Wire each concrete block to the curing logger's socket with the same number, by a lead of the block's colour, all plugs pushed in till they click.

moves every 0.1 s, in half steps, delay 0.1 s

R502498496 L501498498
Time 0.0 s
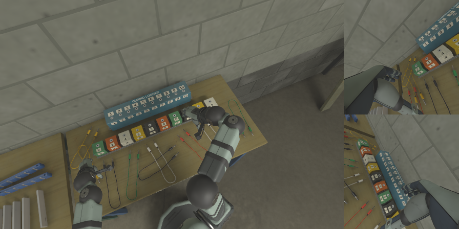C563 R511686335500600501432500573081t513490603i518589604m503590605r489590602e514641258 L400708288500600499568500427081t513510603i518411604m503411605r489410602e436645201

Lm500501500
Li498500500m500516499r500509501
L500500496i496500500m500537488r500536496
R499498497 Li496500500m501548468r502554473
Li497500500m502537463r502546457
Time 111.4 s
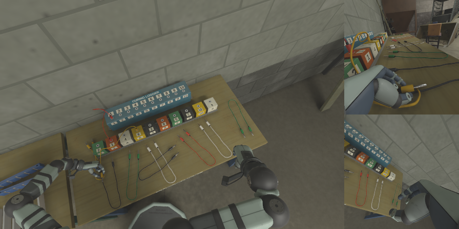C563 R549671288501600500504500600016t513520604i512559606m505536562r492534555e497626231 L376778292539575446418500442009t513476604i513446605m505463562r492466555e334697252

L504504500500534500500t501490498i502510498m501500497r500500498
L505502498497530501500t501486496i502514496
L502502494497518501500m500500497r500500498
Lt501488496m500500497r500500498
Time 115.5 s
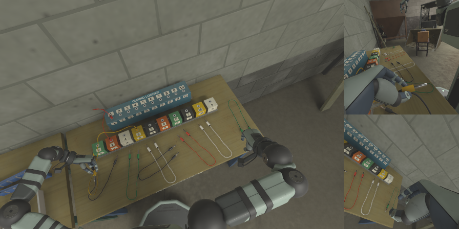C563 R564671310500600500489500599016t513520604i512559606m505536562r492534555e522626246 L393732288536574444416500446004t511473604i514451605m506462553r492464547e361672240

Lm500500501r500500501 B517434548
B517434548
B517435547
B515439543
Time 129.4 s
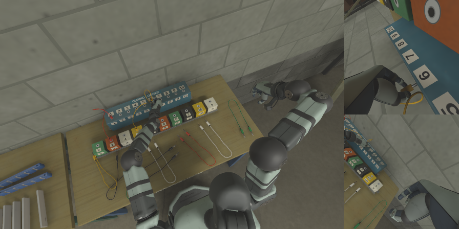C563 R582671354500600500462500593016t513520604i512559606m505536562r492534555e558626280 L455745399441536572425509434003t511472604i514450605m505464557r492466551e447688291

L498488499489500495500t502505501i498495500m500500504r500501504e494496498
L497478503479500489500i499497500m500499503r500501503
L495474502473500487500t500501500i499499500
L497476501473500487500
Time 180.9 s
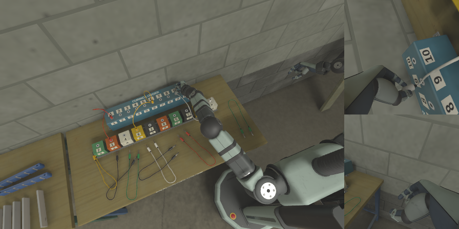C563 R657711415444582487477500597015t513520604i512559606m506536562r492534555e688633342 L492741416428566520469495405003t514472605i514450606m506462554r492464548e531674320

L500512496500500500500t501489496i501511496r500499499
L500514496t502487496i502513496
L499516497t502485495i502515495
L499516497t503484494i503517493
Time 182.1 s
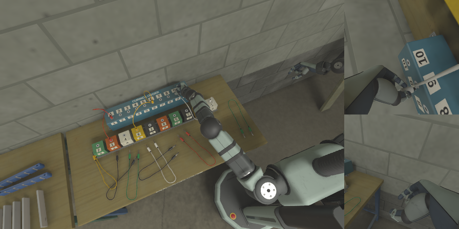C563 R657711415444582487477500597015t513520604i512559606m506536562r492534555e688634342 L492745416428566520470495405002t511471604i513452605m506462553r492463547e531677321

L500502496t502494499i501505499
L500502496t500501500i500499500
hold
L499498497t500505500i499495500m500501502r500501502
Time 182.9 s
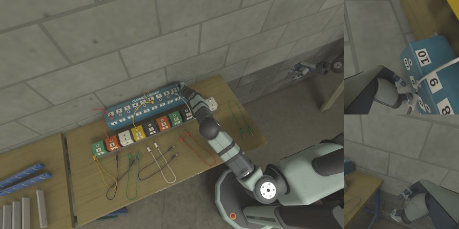C563 R657711415444582487477500597015t513520604i512559606m506536562r492534555e688633342 L492742415429567522470499405013t512479604i513443605m506464558r492465551e529675319

Lm500500503r500501504
Lm500500502r500501503
hold
Lm500500502
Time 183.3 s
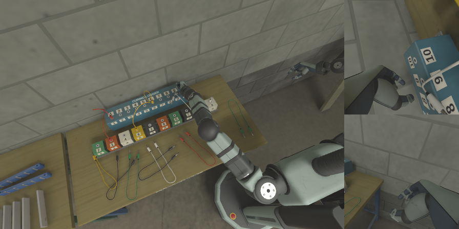C563 R657711415444582487477500597015t513520604i512559606m506536562r492534555e688633342 L492740415429567523469500405015t512480604i513441605m506464562r492466555e528674318

L501498498
L501496498
L502494496
L498490495504496495500
L497488492508488486500
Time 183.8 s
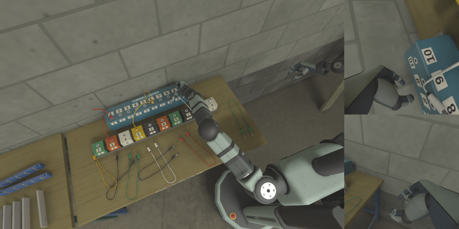C563 R657711415444582487477500597015t513520604i512559606m506536562r492534555e688633342 L492739415430568523470501405015t512480604i513441605m506464562r492466555e528674318

L496488490511482479500
L496490488514480476500
L495490487515478474500
L495490487515478474500
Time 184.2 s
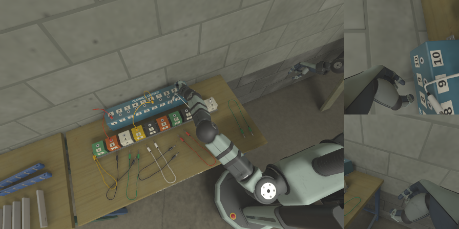C563 R657711415444582487477500597015t513520604i512559606m506536562r492534555e688633342 L491738413439577520485514402015t512480604i513441605m506464562r492466555e525674315

L495492487516478472500
L495494487516478472500
L493494486515478474500
L495494487515478474500
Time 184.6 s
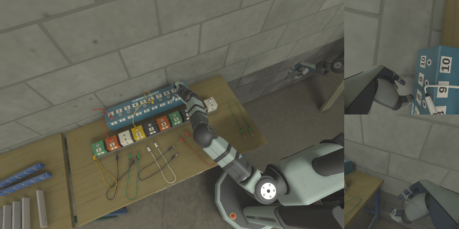C563 R657711415444582487477500597015t513520604i512559606m506536562r492534555e688633342 L490737411452585520505526404015t512480604i513441605m506464562r492466555e522674312

L495494487515478474500
L493496484515478474500
L493496484515478474500
L493496484515478474500
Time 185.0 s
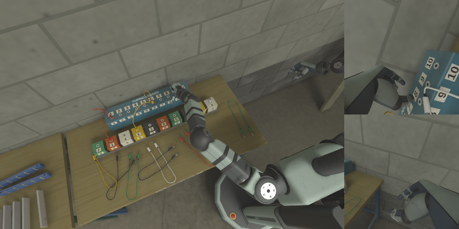C563 R657711415444582487477500597015t513520604i512559606m506536562r492534555e688633342 L489736409465591523527533410015t512480604i513441605m506464562r492466555e519675308

L493496484515478474500e484516487
L493498484516478472500
L493498486516478472500
L495498485515478474500
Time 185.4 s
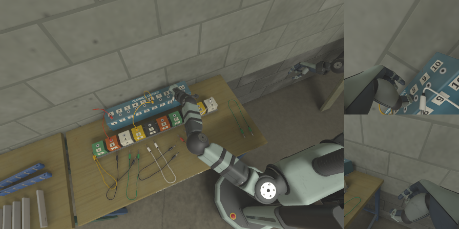C563 R657711415444582487477500597015t513520604i512559606m506536562r492534555e688633342 L488736406480593530548536420015t512480604i513441605m506464562r492466555e515678304

L495498485515478474500
L495498485515478474500
L493500484515478474500
L495500485515478474500
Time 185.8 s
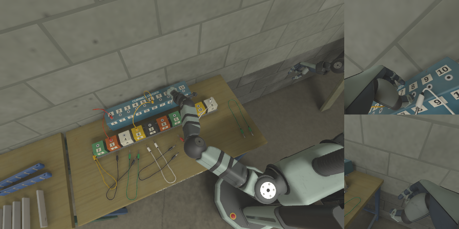C563 R657711415444582487477500597015t513520604i512559606m506536562r492534555e688633342 L488736404492592537567533433015t512480604i513441605m506464562r492466555e513679301

L493502484515478474500
L495502485515478474500
L495504485515478474500
L495502487516478472500
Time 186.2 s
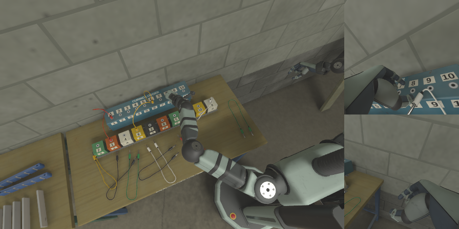C563 R657711415444582487477500597015t513520604i512559606m506536562r492534555e688633342 L487737402503588547582525449015t512480604i513441605m506464562r492466555e511682298

L495506487516478472500
L496508488515478474500
L497508490515478474500
L499510493515480474500
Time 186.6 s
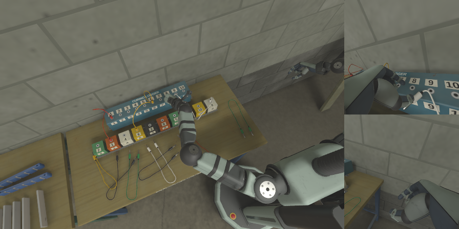C563 R657711415444582487477500597015t513520604i512559606m506536562r492534555e688633342 L486738400511581558593512465015t512480604i513441605m506464562r492466555e509684295

L500508496514480476500
L501506498511482479500
L501502498508488486500
hold
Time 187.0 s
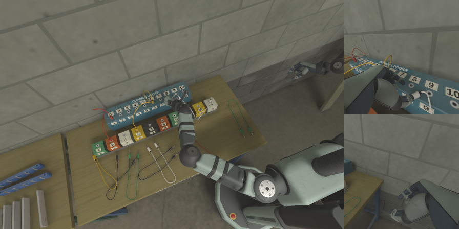C563 R657711415444582487477500597015t513520604i512559606m506536562r492534555e688633342 L486740400515573567598500478015t512480604i513441605m506464562r492466555e508686295

hold
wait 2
L503498499
hold
hold
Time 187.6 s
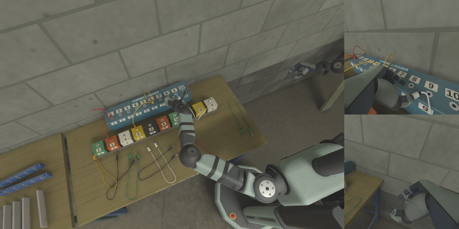C563 R657711415444582487477500597015t513520604i512559606m506536562r492534555e688633342 L486740400515573566598500478015t512480604i513441605m506464562r492466555e508687295

L503500499
L501510503e502514512
L502524505
L503532510
L504532512500502500500
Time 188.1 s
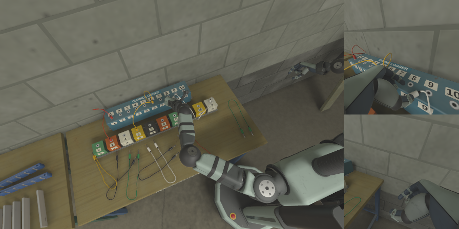C563 R657711415444582487477500597015t513520604i512559606m506536562r492534555e688634342 L486743401515573566598500478015t512480604i513441605m506464562r492466555e509689297

L503526514
L505520513
L504514510500500500500
L503510508
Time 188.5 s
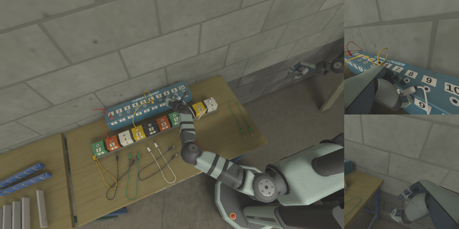C563 R657711415444582487477500597015t513520604i512559606m506536562r492534555e688633342 L487749404515573566597500477015t512480604i513441605m506464562r492466555e510692300

L501504503
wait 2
L501500498t500499500
Lt500496500i500504500
L501502498
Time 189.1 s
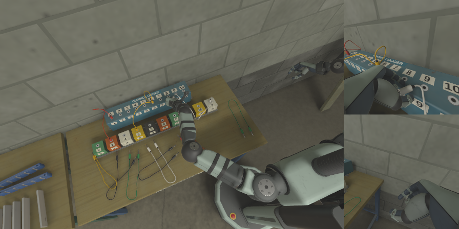C563 R657711415444582487477500597015t513520604i512559606m506536562r492534555e688633342 L487750405515573566597500477015t512480604i513441605m506464562r492466555e511692301

Lt500496500
Lt500496500i500504500
Li500504500
Lt500497500i500504500
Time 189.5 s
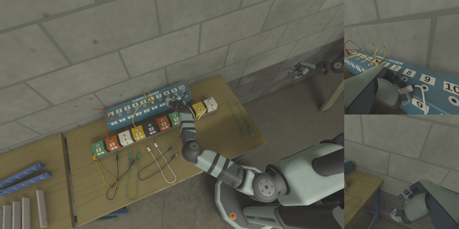C563 R657711415444582487477500597015t513520604i512559606m506536562r492534555e688634342 L486750405515573566597500477008t512475604i513445605m506464562r492466555e511692301

Lt500497500i500504500
Lt500497500i500505500
Lt500496500i500505500
Lt500501500i500503500
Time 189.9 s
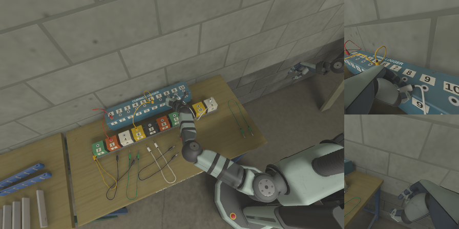C563 R657711415444582487477500597015t513520604i512559606m506536562r492534555e688634342 L486750405515573566597500477004t513473604i513448606m506464563r492466555e511692301

Lt501495499i501506498m500499499r500500499
L503500499t501489496i502511495m500500498r500500497
L504484495t502485495i503514494m500500497
L508466490i502513495
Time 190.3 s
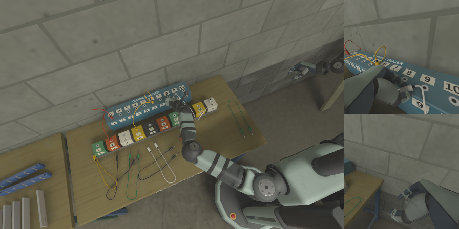C563 R657711415444582487477500597015t513520604i512559606m506536562r492534555e688634342 L487749405515574566597500477002t513472604i514450605m506464561r492466553e511692301

L519454480500500500500t501490497i501509497m500500497r500500498
L531456467500502500500t500494499i500505499m500500497r500500498
L541466458500512500500r500500498
L545480454500522500500m500500497r500500498
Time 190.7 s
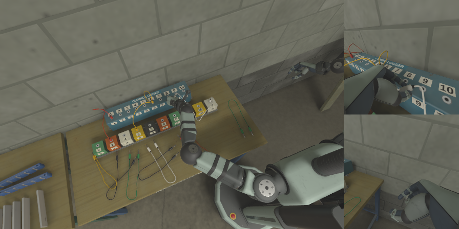C563 R657711415444582487477500597015t513520604i512559606m506536562r492534555e688633342 L493741399517574565597500474003t512472605i513449605m506464557r492466551e508687294

L546496452500530500500t501494498r500499498
L546504452500536500500t501493498i501507498
L546510452499538502500t501494498m500499498
L547512454499538502500t501493498r500499499e487520447
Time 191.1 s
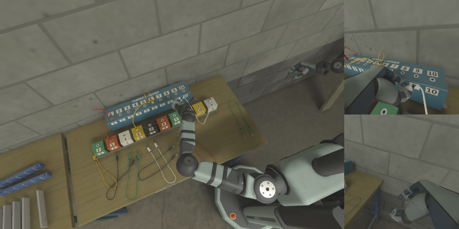C563 R657711415444582487477500597015t513520604i512559606m506536562r492534555e688634342 L501741391531574560589500455003t513472604i513449605m506464555r492465549e504688281

L547518454500536500500t501494498
L546522456500536500500i501506498
L546524456500538500500
L545524458500538500500
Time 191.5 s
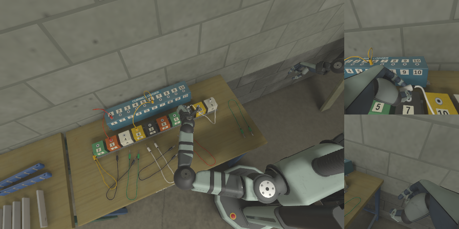C563 R657711415444582487477500597015t513520604i512559606m506536562r492534555e688634342 L513746380547574548572500430003t513472604i513450605m506463554r492464548e502691271

L545526460500536500500
L545530460500536500500
L544534462500536500500
L543534464500536500500
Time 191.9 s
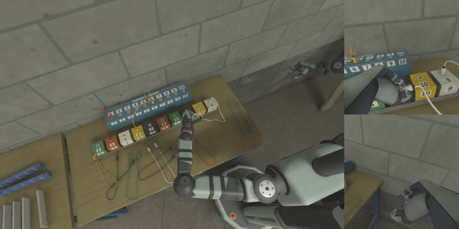C563 R657711415444582487477500597015t513520604i512559606m506536562r492534555e688634342 L521752372557574536553500415003t513472604i513450605m506463554r492464548e502694266

L542536465500536500500
L542540465500538500500
L541544469500538500500
L539544473500536500500
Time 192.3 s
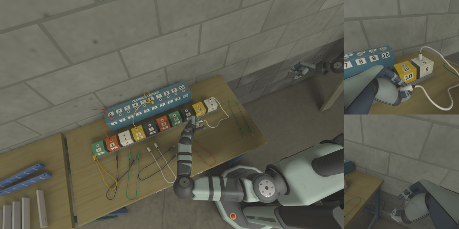C563 R657711415444582487477500597015t513520604i512559606m506536562r492534555e688634342 L530760365564574520529500404003t513472604i513450605m506463554r492464548e502696267

L540548475500530500500
L538550477500524500500
L534550481500514500500
L525544486
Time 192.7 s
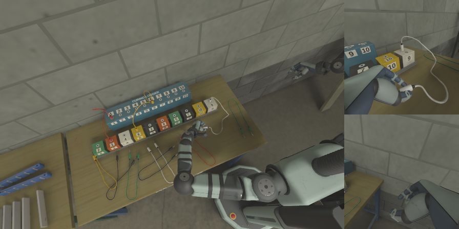C563 R657711415444582487477500597015t513520604i512559606m506536562r492534555e688634342 L538770359567574506509500400003t513472604i513450605m506463554r492464548e502699271

L518536492
L512526496
L505514498
hold
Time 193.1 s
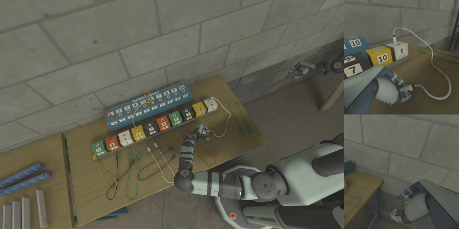C563 R657711415444582487477500597015t513520604i512559606m506536562r492534555e688634342 L542778358567574505508500400003t513472604i513450605m506463554r492464548e502701273

hold
L503498499
Lt500495499i500504499
Lt500498500i500501500
L501496498t500501500i500499500
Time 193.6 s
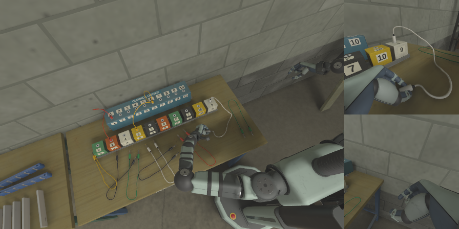C563 R657711415444582487477500597015t513520604i512559606m506536562r492534555e688634342 L542778358567574505508500400004t513472605i513449605m506463554r492464548e502701274

hold
L501500498t500501500i500499500
Lt500501500
L498496499t500503500i500497500
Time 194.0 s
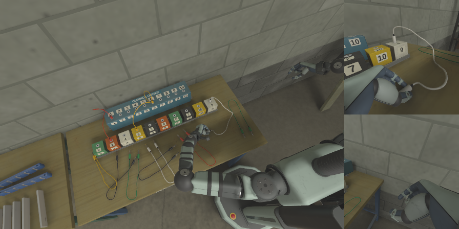C563 R657711415444582487477500597015t513520604i512559606m506536562r492534555e688634342 L542778358567574505508500400006t513474605i513448606m506463554r492464548e502701274

L490474498t500507500i500494500m500500502r500501502
L480450496t500506500m500499503r500501504
L471428497m499500505r500501505
L465414496m499500505r500501505e498476467
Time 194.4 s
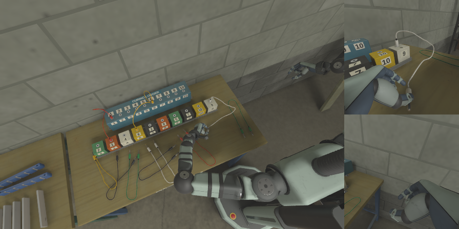C563 R657711415444582487477500597015t513520604i512559606m506536562r492534555e688634342 L538769358567574506508500400015t513480605i513442606m506462557r492466552e502697269

L462406497499494502500e499478461
L462406497498488504500m500500502
L464406498498482506500m500500502r500500501
L467404497498480506500
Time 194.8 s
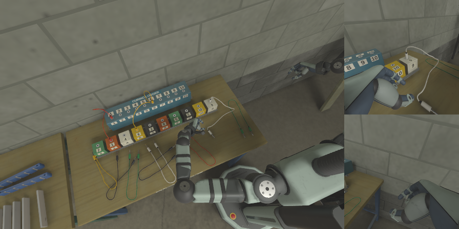C563 R657711415444582487477500597015t513520604i512559606m506536562r492534555e688634342 L528747358564576512519499402015t513480605i513441606m505463561r492466555e502693260

L467404497498478506500i499500500
L466406499498478506500m500501501
L466406499497478507500
L468408500500478506500
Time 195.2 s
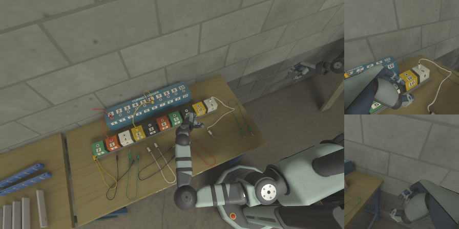C563 R657711415444582487477500597015t513520604i512559606m506536562r492534555e688634342 L520727358558579520534499406015t513480605i512441606m505464562r492466555e503689256

L470414501500478506500
L475424498498480506500
L481440499498482506500
L487458499498486504500
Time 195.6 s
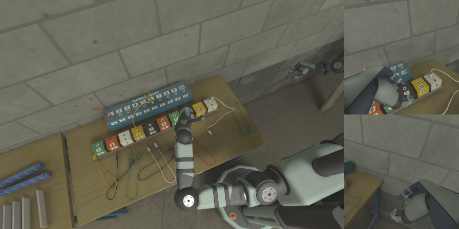C563 R657711415444582487477500597015t513520604i512559606m506536562r492534555e688634342 L515714359552581527546500411015t513480605i512441606m505464562r492466555e503685256

L494478500499492502500
L499492497499496502500
L503498499
hold
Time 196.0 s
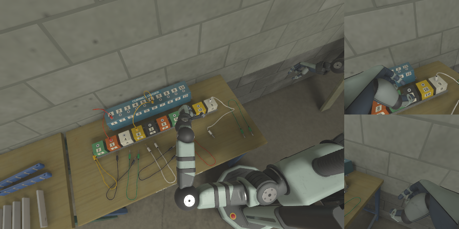C563 R657711415444582487477500597015t513520604i512559606m506536562r492534555e688634342 L514711359550582529550500413015t513480605i512441606m505464562r492466555e503683256

hold
hold
L510506502500514500500
L519516508500526500500
L525530512500534500500
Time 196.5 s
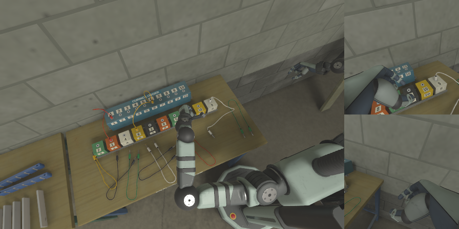C563 R657711415444582487477500597015t513520604i512559606m506536562r492534555e688634342 L515712359551582525544500410015t513480605i512441606m505464562r492466555e503683258

L529542514500538500500
L529548514500540500500
L529550514500538500500
L528550511503538499500e500506543
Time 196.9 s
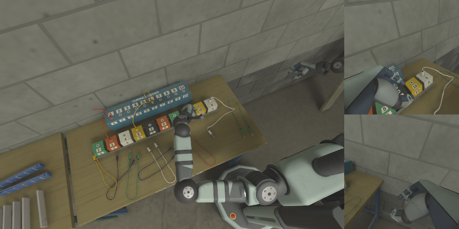C563 R657711415444582487477500597015t513520604i512559606m506536562r492534555e688634342 L521721362557582510518499402015t513480605i512441606m505464562r492466555e503683265

L528550511503540499500e501506550
L526550511500540500500e503506557
L528550511500538500500
L528550511500538500500
